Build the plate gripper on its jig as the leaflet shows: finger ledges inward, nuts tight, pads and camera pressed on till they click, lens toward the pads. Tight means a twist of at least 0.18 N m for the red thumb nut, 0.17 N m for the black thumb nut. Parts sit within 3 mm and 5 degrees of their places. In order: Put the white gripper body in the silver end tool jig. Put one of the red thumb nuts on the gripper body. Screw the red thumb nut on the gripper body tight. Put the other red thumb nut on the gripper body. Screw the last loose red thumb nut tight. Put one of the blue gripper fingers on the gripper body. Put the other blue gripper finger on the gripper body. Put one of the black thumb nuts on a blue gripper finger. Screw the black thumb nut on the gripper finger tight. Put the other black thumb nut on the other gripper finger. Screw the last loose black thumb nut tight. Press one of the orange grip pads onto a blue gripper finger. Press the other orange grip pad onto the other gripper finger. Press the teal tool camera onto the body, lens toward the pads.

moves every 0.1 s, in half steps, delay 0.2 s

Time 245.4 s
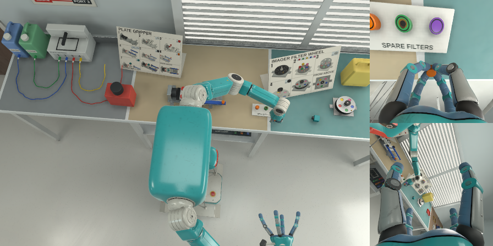C571 R574822262499508600593464503126t500427623i572500623m500572623r428500623e522870207 L608942410508600499573494568011t500511622i512500622m500487623r487500622e538878439

L494448562483466445500
L486450561478462441500e386516561
L473448560471462442500e371522548
L459448561466462445500e362522534
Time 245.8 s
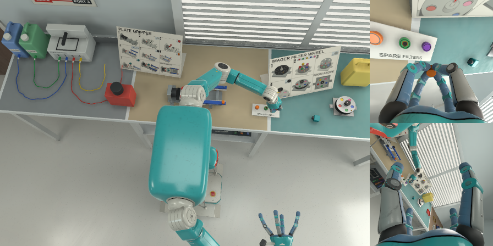C571 R574822263499508600593464504126t500427623i572500623m500572623r428500623e523870207 L607931423547588496548479585011t500511622i512500622m500487623r487500622e517879455

L438450567461460452500
L417458573457460463500
L402484569460464487500
L394512562467468512500e397476510
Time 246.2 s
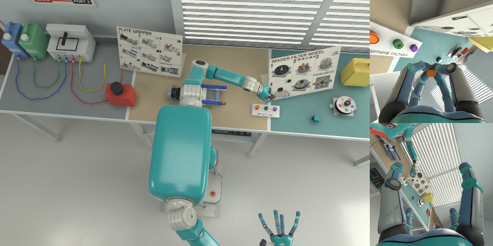C571 R573822263499508600593464504126t500427623i572500623m500572623r428500623e523870207 L595920437576565493514494599011t500511622i512500622m500487623r487500622e485883460

L391530552475472534500e427458520
L391538545482476549500e451452525
L392538539487478555500e468452524
L389534536492478559500e478450524
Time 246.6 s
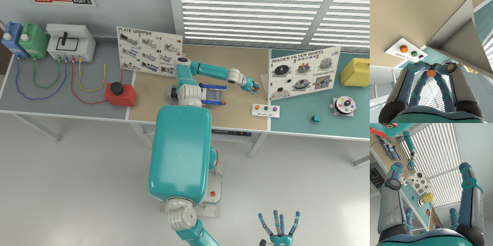C571 R573822263499508600593463504126t500427623i572500623m500572623r428500623e523870207 L572925448563578494491514599011t500511622i512500622m500487623r487500622e468875463

L388524532496480558500e485448524
L392518529499482556500e491452522
L402510526500484550500
L418504521501488542500
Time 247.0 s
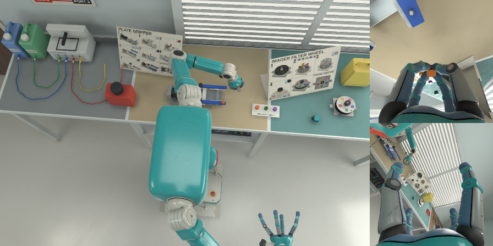C571 R573822263499508600593463503126t500427623i572500623m500572623r428500623e523870207 L547932455526597498471510595011t500511622i512500622m500487623r487500622e464865468

L438504514503492530500
L457506510501494522500
L476502505501498512500
L491500502501500504500
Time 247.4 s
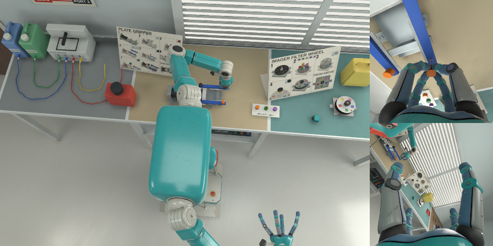C571 R573822262499508600593463503126t500427623i572500623m500572623r428500623e523870207 L532933458502600499463501593011t500511622i512500622m500487623r487500622e463860470

hold
L500498500
hold
hold
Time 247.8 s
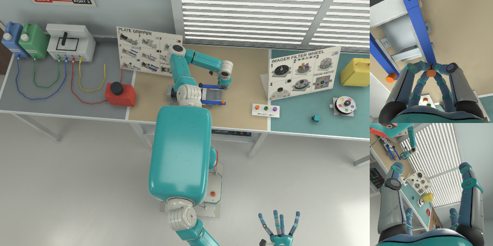C571 R573822262499508600593463503126t500427623i572500623m500572623r428500623e523870207 L531933459500600500463500593011t500511622i512500622m500487623r487500622e463859470

hold
L501502502
L502504503
L501504504
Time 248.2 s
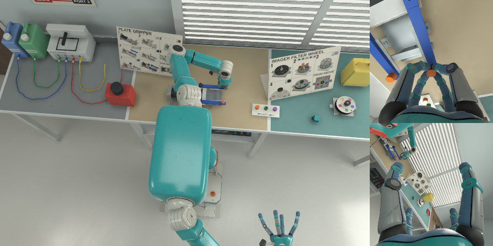C571 R573822262499508600593463503126t500427623i572500623m500572623r428500623e523870207 L531934459500600500463500593011t500511622i512500622m500487623r487500622e463859470

L500504503
L500504500
L500504500
hold
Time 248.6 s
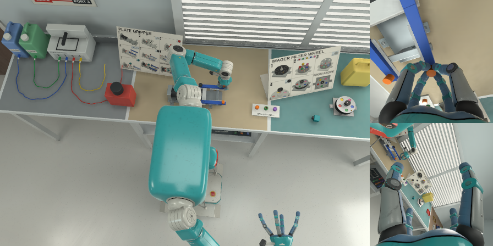C571 R573822263499508600593463503126t500427623i572500623m500572623r428500623e523870207 L532935459500600500463500593011t500511622i512500622m500487623r487500622e464860470

L500504500
L500506500
L500506500
L500504500
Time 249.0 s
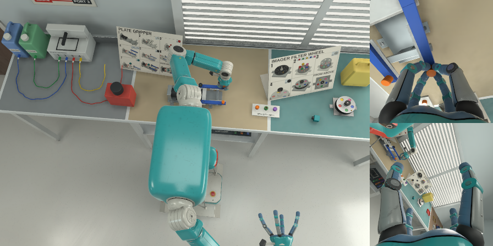C571 R573822263499508600593463503126t500427623i572500623m500572623r428500623e523870207 L532936459500600500463500593011t500511622i512500622m500487623r487500622e464861470

L500504500
hold
hold
L500498500
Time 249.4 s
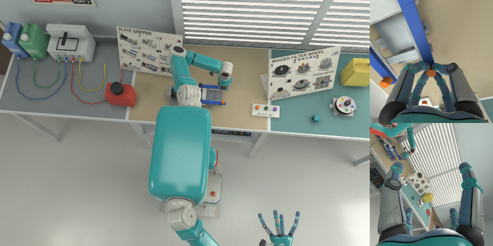C571 R573822262499508600593463503126t500427623i572500623m500572623r428500623e523870207 L532937459500600500463500593011t500511622i512500622m500487622r487500622e464861470

hold
hold
hold
hold
